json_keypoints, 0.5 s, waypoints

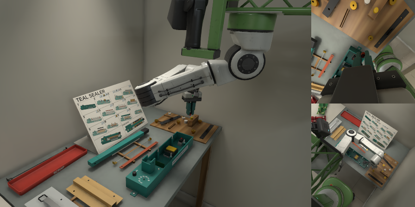R 589 -219 156, 0 -1 -100, -71 -71 0, 13. Base. Camera 208 762 617, 49 -79 -37, -84 -54 3
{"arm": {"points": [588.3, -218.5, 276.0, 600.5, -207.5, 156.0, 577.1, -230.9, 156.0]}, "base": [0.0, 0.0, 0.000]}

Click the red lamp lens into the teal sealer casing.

{"arm": {"points": [587.3, -43.2, 275.6, 589.5, -34.0, 155.5, 585.5, -53.6, 155.6]}, "base": [-0.1, 0.0, 0.000]}
